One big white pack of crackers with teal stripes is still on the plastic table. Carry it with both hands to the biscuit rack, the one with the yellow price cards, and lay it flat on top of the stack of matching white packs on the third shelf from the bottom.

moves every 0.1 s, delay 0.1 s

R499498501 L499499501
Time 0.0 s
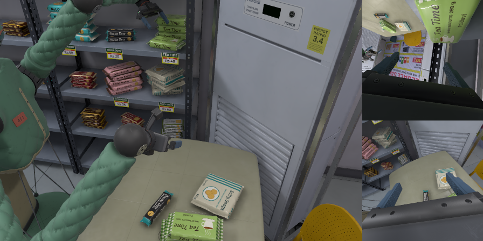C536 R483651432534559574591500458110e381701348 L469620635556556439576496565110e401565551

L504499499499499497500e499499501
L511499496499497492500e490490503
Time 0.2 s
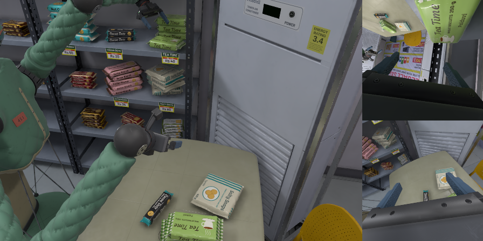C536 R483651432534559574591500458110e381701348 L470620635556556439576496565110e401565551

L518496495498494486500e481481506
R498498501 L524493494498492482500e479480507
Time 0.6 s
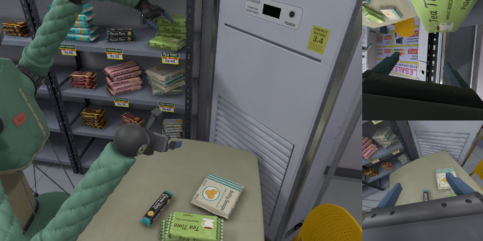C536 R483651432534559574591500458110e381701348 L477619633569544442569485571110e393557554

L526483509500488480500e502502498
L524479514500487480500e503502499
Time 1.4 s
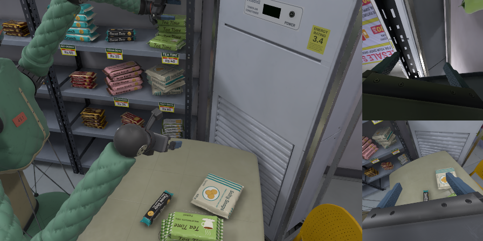C536 R483651432534559574591500458110e381701348 L494601643596499472525457587110e392557552

hold
hold
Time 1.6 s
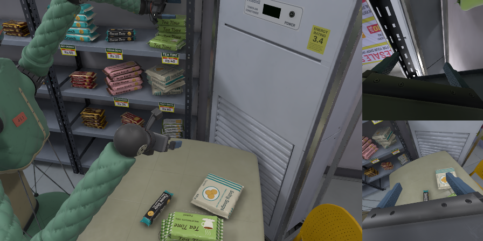C536 R483651432534559574591500458110e381701348 L495601644596498474523456587110e392557552

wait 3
L497498502
hold
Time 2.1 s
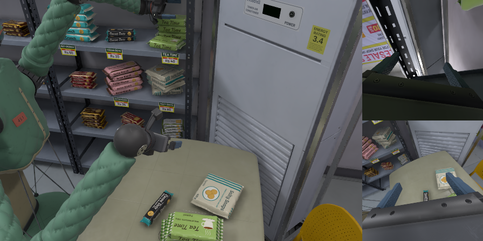C536 R483651432534559574591500458110e381701348 L495601644596498474523456587110e392557552

L498499502
hold
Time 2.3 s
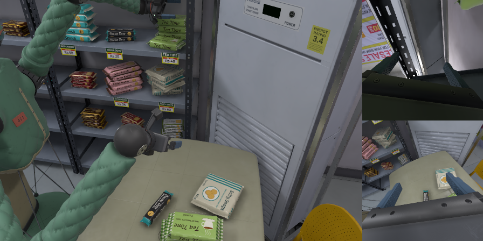C536 R483651432534559574591500458110e381701348 L494601644596498474523456587110e392557552

hold
hold
Le517516491
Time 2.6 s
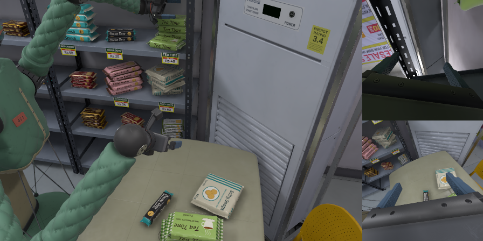C536 R483651432534559574591500458110e381701348 L494601644596498474523456587110e392557552

Le528528483
Le533534480
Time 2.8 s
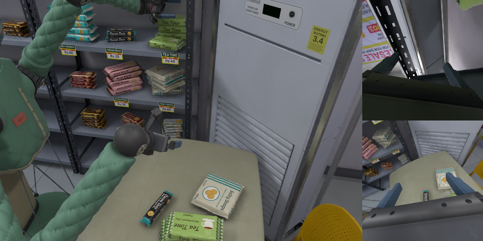C536 R483651432534559574591500458110e381701348 L494601644596498474523456587110e393558551

Le532535482
Le531537483
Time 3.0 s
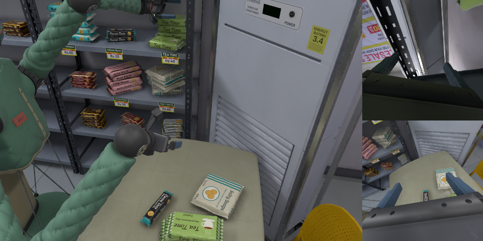C536 R483651432534559574591500458110e381702348 L494601644596498474523456587110e399564546

Le530538485
Le529538487
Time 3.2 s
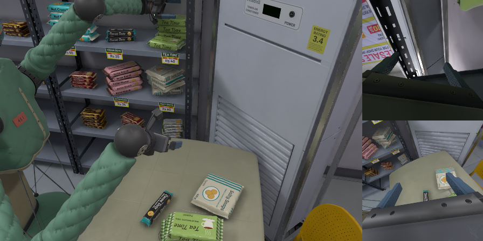C536 R483651432534559574591500458110e381701348 L494601644596499474523456587110e405571543

Le528540488
Le527541490
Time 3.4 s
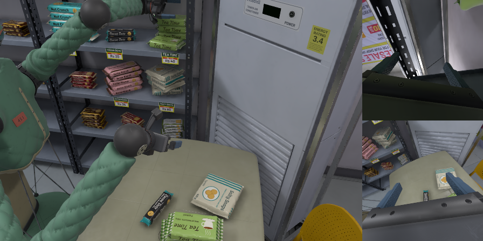C536 R483651432534559574591500458110e381701348 L494601645596498474523456587110e410578540

Le526541491
Le524540494
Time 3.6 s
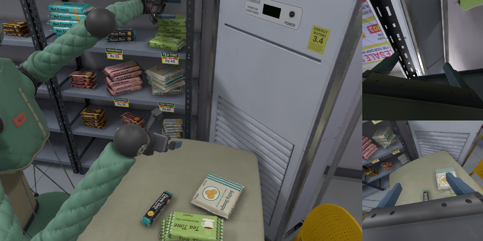C536 R483651432534559574591500458110e381702348 L494601644596499474523456587110e415586537

Le523541495
Le521542496
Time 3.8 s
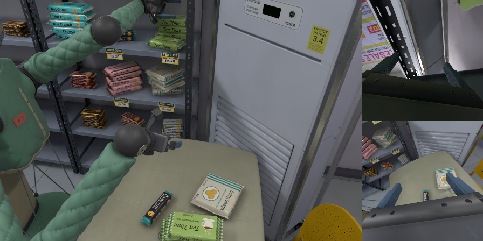C536 R483651432534559574591500458110e381701348 L494601645596499474523456587110e420593536

Le521543498
Le520544499
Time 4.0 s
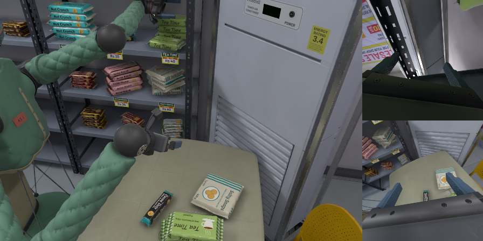C536 R483651432534559574591500458110e381701348 L494601645597499474523456587110e424601535

L499499501e519543500
Le517543502
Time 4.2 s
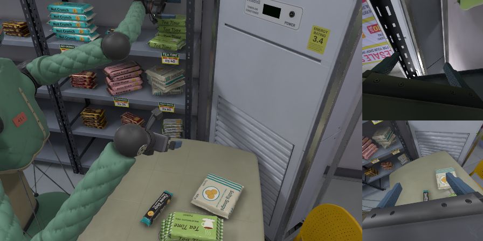C536 R483651432534559574591500458110e381701348 L494601644597499474523456587110e428609535

Le515541503
Le515544506
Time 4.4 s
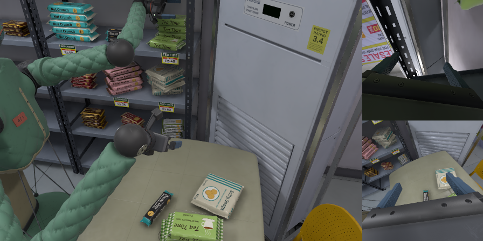C536 R483651432534559574591500458110e381701348 L494601644597498474523456587110e431617536

Le513541506
Le512542508
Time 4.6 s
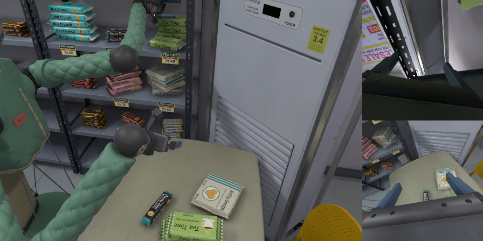C536 R483651432534559574591500458110e381701348 L494601644597498474523456587110e434625537

Le511542509
Le510543509
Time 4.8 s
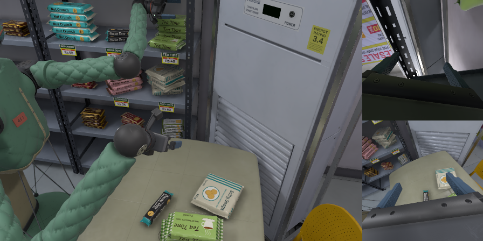C536 R483651432534559574591500458110e381701348 L494601645597498474523456587110e436632539

L499499501e508538510
Le505527507
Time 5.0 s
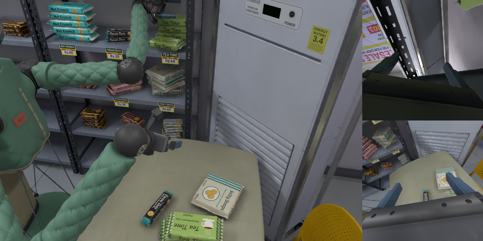C536 R483651432534559574591500458110e381701348 L494601645597498474523456587110e438641541

hold
hold
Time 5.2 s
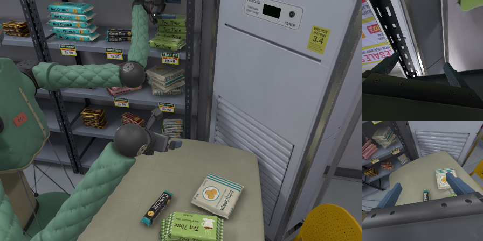C536 R483651432534559574591500458110e381701348 L495601644597498474523456587110e439646543

L495499486501500500500
L492500469502499500500
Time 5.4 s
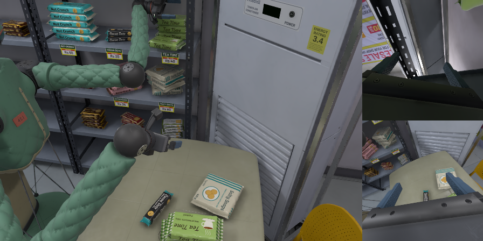C536 R483651432534559574591500458110e381701348 L494601644597498474523456587110e439646543

L490499453504498500500
L489498446506497500500e489537455
